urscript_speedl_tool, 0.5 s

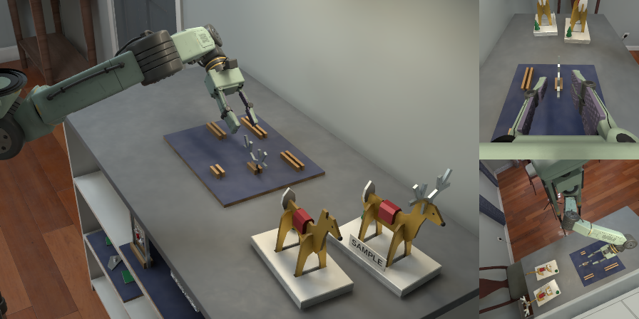R 16 733 1299, 40 57 -71, -87 0 -50, 42. Base. Camera 1677, 1 55 84, 100 -1 0

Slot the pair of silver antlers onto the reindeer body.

speedl(in_tool([-0.016, -0.001, 0.030, -0.01, 0.00, 0.01]), a=5)
rq_move(204)
set_base([0.000, 0.000, 0.000])
